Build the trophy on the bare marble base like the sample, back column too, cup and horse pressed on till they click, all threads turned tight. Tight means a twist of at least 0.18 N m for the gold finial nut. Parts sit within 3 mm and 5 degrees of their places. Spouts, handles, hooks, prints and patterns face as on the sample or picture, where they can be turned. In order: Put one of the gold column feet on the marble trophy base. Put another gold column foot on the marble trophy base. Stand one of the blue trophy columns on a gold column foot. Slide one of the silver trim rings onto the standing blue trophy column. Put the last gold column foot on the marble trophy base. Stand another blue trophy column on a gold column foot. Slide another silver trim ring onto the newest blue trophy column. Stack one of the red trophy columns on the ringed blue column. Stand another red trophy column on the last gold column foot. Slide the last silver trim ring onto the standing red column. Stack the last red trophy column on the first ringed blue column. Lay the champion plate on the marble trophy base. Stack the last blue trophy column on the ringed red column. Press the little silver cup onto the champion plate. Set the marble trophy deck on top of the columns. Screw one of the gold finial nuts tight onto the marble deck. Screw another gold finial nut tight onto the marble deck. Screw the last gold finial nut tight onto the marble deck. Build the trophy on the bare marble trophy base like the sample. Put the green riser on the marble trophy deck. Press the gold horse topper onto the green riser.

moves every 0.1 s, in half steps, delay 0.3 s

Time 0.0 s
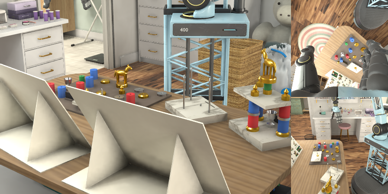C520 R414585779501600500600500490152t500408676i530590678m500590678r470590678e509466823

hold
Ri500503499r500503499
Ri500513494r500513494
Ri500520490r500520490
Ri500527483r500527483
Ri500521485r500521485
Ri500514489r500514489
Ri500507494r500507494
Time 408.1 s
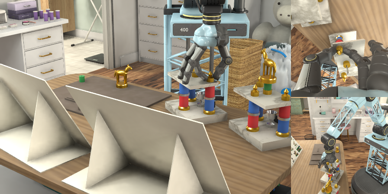C520 R557626645501600500402501481018t500478675i530595676m500520677r470595676e558486738

Rt500505499m500492498
Rt500499500m500500501
Rm500501500
hold
Rt500499500m500500499
Rt500497500m500502499
Rt500496499m500503499
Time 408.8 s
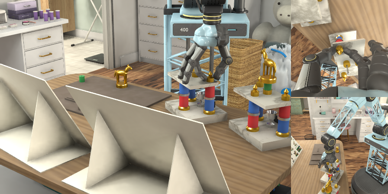C520 R557626645500600500402500481022t500477675i530595676m500522678r470595676e559486738

Rt500497500
Ri500509496m500502500r500509496
Rt500499501i500517491r500517491
R500488500t500499501i500517490m500501501r500517490
R498474501t500499501i500516489r500516490
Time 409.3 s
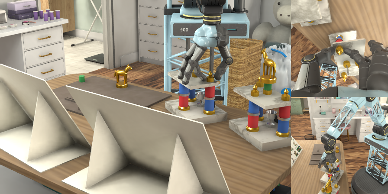C520 R557626646500600501402500481028t500474675i530595676m500525677r470595676e559486737

R494450505t500499500i500514489r500514490
R485434513500498500500t500499500i500511492r500511491
R465434530500494500500i500507495
R443450553500492500500
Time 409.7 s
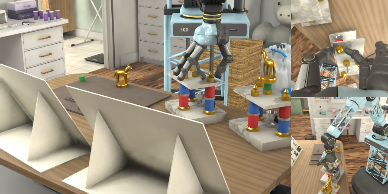C520 R557624646500600500402500481031t500472676i530613666m500526678r470613666e559485739

R425474566502490499500
R419490571502490499500i500501499r500501499e460470551
R416506574501490502500
R414514575501490502500
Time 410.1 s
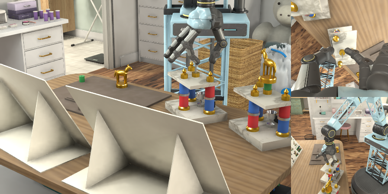C520 R550612651500600500403500478032t500471676i530624657m500526678r470624658e556478748

R417520575500488500500
R417524573500488500500
R419526574501490502500
R417524573503490500500
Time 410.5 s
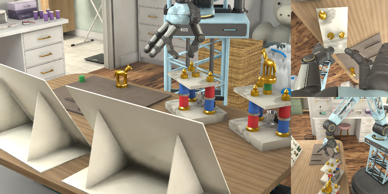C520 R535611664500600500404500471032t500471676i530623658m500526678r470624657e548472758

R417524573501490502500
R416526574500490500500
R419526574500488500500
R417524573501488502500
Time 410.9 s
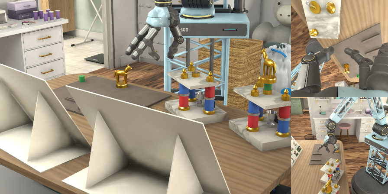C520 R515617681500600500407500462032t500471676i530623658m500526678r470625657e542470764

R417524573501490502500
R419524574501490502500
R419524574501490502500
R417524573501490502500e452506521
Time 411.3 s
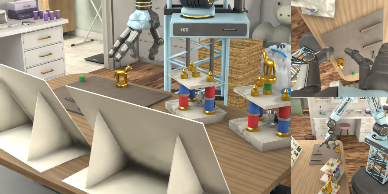C520 R498622696500600500411500455032t500471676i530623658m500526678r470625657e534469768

R417526573500488500500
R416526574500488500500
R417524573501490502500
R420522573501490502500
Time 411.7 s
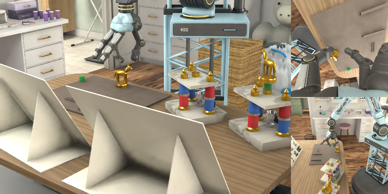C520 R481627711500600501414500448032t500471676i530623658m500526678r470625657e525470772

R419524574501490502500
R416524574500490500500
R417524573500490500500
R419526574501488502500
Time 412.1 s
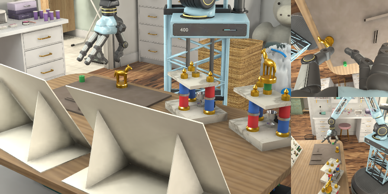C520 R463632726500600501419501441032t500471676i530623658m500526678r470625657e515472776

R420524573500488503500
R422524569500490503500
R435526560501492502500
R449530545501494502500
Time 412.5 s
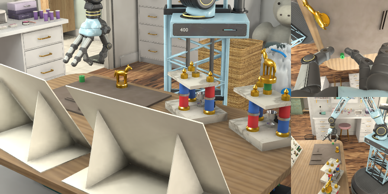C520 R446638741501600501424501435032t500471676i530623658m500526678r470625657e503476781

R471528525
R488524511
R498514501
hold
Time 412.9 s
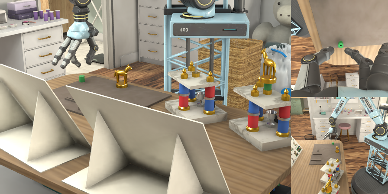C520 R432643753500600501428501430032t500471676i530623658m500526678r470625657e493480786

hold
hold
hold
hold
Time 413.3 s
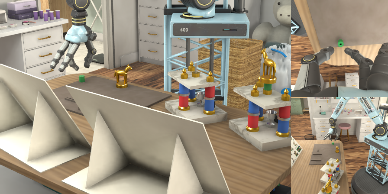C520 R430647754500600501428500430032t500471676i530623658m500526678r470625657e490482785

R500508497
R499518493499498498500
R498532491
R498540494
R500542497
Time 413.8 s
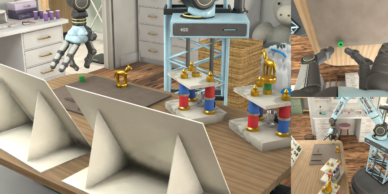C520 R430648754500600501428500430032t500471676i530623658m500526678r470625657e490483785

R502536499t500502500m500498500
R500524500500500500500t500505500m500495500
R500516500m500495500
R500508500t500505500m500495500
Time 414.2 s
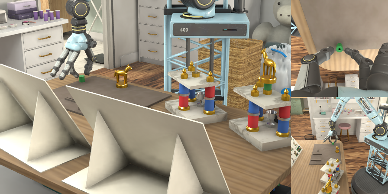C520 R430656752501600500429500430031t500471676i530623658m500526678r470625657e485487783

Rt500505500m500495500
Rt500505500m500495500
Rt500502499i500501499m500495498r500499501
Rt500507497i500498502m500487494r500495504
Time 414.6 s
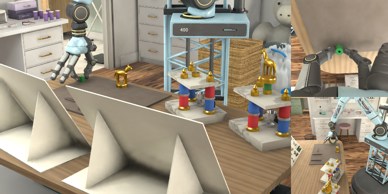C520 R430659752501600500429501430021t500476676i530623658m500521678r470625657e482490782

R500498500t500512495i500494505m500479491r500493506
R500490500t500514494i500491507m500479491r500492506
R500480500t500514495i500491507r500492506
R500468500i500494504r500492506
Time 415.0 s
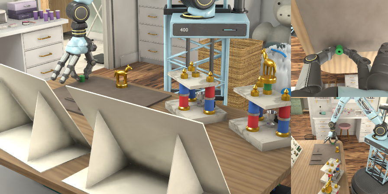C520 R430659752501600500429501430018t500477676i530622660m500519678r470622659e483490782

R500460500i500497502r500492505
R500462500r500492505
R500472500r500492505
Rr500492505
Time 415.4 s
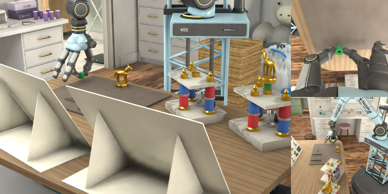C520 R430654752501600500429500430017t500478675i530608670m500519677r470612666e485487783

R500496500i500502498r500492504
Rr500491504
hold
R500498500
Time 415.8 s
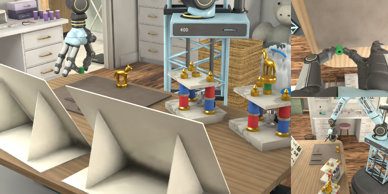C520 R430649752500600500429500430017t500478675i530606672m500519677r470604672e488484784

R502488499
R506476495
R525464480
R543458465500498500500
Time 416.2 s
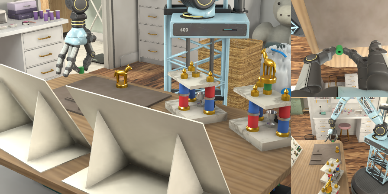C520 R430649752501600500429501430017t500478675i530602674m500519677r470595675e488484784

R564462446500496500500
R578468434e552474486
R585472430500496500500e552476483
R585472430
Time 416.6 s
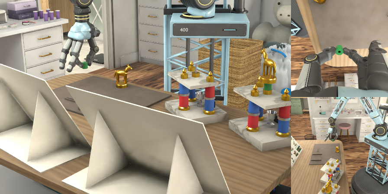C520 R436641747500600500430500429017t500478675i530602674m500519677r470595676e494480784

R585472430499496498500
R585472428500496497500
R584472429499496498500
R584472429500496500500
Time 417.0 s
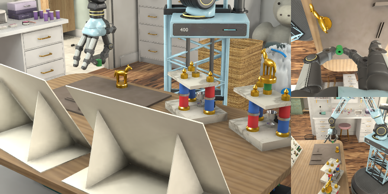C520 R451636735500600500431500428017t500478675i530602674m500519677r470595676e506474781

R585472430500496500500
R585472430499496498500
R585472430499496498500
R582472430499496498500
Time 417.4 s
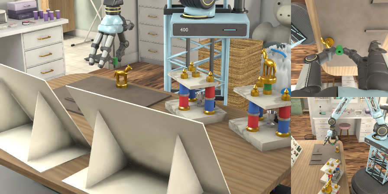C520 R471630719500600500433500425017t500478675i530602674m500519677r470595676e517471777

R584472429500496500500
R584472429500496500500
R585472430499496498500
R582472430499496498500
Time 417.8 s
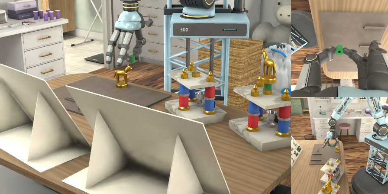C520 R489624705500600500435500424017t500478675i530602674m500519677r470595676e526469774

R582472430499496498500
R585472430500496500500
R585472430500496500500
R584472429499496498500
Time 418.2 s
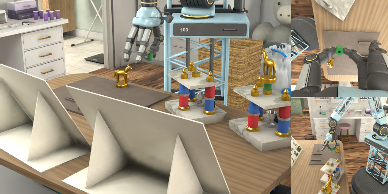C520 R507618691500600500438499422017t500478675i530602674m500519677r470595676e534468771

R584472429499496498500
R582472430500496500500
R581474434500496500500e517512471
R575478440499496498500
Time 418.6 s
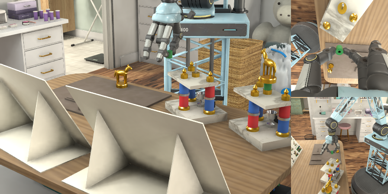C520 R525612676500600500440499420017t500478675i530602674m500519677r470595676e540469766

R558488451
R545500463499498498500
R524512479
R509518492
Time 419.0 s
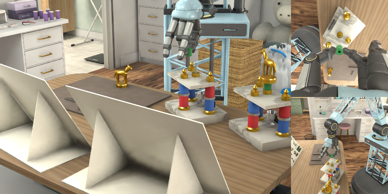C520 R541607663500600500442499419017t500478675i530602674m500519677r470595676e545471760

R500514500
hold
hold
hold
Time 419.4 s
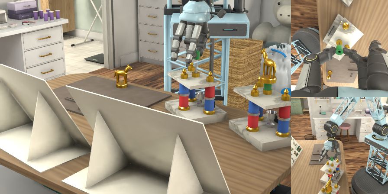C520 R546610660500600500442500418017t500478675i530602674m500519677r470595676e546473756

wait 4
R498502501
hold
hold
hold
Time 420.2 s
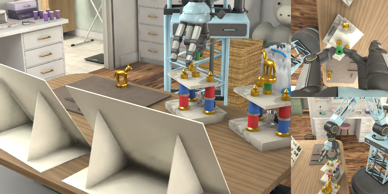C520 R546610660500600499442499418017t500478675i530602674m500519677r470595676e546474756

R500508500500500503500
R500516503498500504500
R500520503
R501516502
R500510500
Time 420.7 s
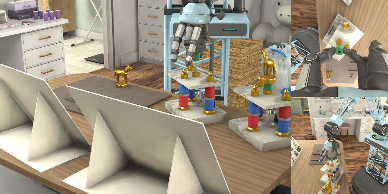C520 R545611660499600499442499418017t500478675i530602674m500519677r470595676e546474755

hold
R500498500
hold
hold
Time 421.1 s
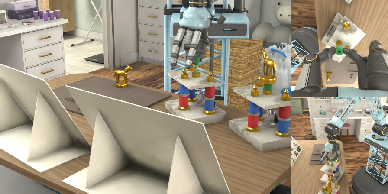C520 R545614660498600499442498418017t500478675i530602674m500519677r470595676e547474754

hold
R500510500
R500520500
R500530500
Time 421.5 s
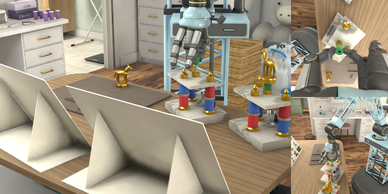C520 R545614660498600498442498418017t500478675i530602674m500519677r470595676e547474754

R500532500t500510496i500505497m500484494
R500528500t500503499i500502499m500495498
R500518500t500499500i500501500m500501500
Ri500499500
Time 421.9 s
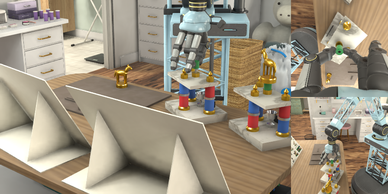C520 R545618660498600499442498418017t500478675i530602674m500519677r470595676e547476752

R498500501t500499500
R498498501t500499500i500497502m500500499
Rt500497500i500501500m500503500r500505498
Rt500494500i500510494m500506500r500513494
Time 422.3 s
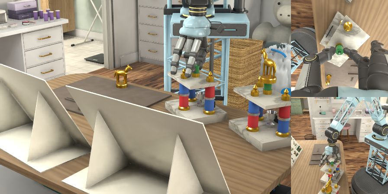C520 R545622660498600499442498418021t500477675i530602674m500521678r470595676e546477750

Ri500511493r500517491
Rt500497500i500515489m500503500r500516490
Ri500509493r500515489
R500498500i500507494r500512491
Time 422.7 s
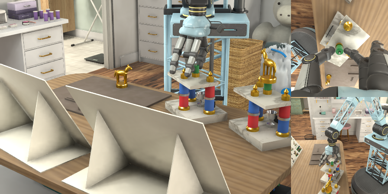C520 R545621660498600498442498418028t500473676i530606671m500525678r470604672e546477750

R500486500i500509493r500508493
R500472503t500501500m500499500r500505496
R492456509500498500500t500504499i500504497m500494498r500501499
R482450521t500501500i500502498m500499500r500501499
